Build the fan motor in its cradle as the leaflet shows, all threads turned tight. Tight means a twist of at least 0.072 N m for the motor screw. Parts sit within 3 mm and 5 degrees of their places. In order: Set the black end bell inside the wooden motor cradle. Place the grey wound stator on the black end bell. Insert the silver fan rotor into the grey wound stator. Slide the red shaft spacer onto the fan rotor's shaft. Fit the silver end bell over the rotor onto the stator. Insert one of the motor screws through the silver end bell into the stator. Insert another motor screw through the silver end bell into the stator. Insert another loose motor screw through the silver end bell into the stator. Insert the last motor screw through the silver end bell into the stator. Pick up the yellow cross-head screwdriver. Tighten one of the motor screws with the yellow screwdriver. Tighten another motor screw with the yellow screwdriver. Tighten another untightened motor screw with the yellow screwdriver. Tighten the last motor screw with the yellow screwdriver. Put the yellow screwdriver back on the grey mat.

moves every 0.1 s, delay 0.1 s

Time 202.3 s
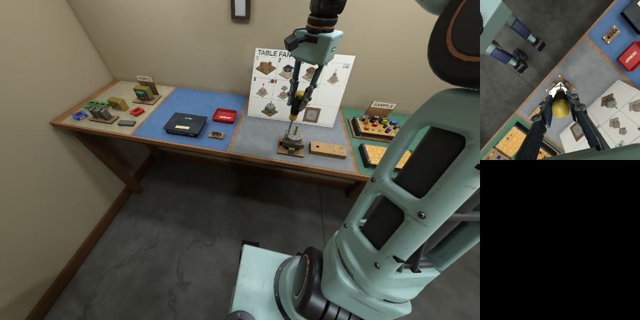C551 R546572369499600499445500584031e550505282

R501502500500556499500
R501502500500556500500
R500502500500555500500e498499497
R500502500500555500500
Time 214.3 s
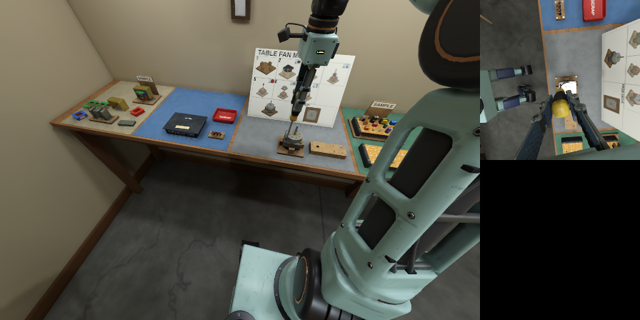C551 R546572369498600500524500597031e548504281

R500502500500556500500
R500502500500552500500
R500502500500533500500
hold
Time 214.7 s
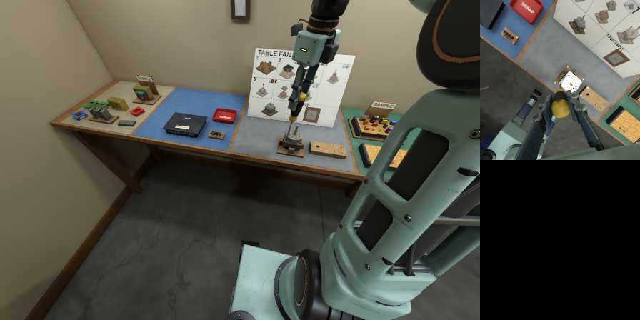C551 R546572369499600502585500553031e546503280

hold
hold
R500499500500494500500
R500496500500485500500
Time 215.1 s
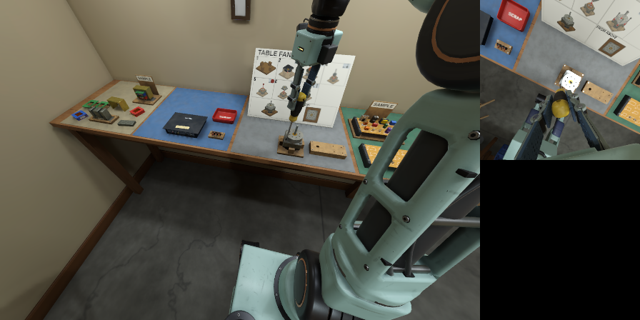C551 R546572369499600502586500551031e546504280

R500495500500469500500
R500497500500454500500
R500500500499447499500
R500500500499447499500
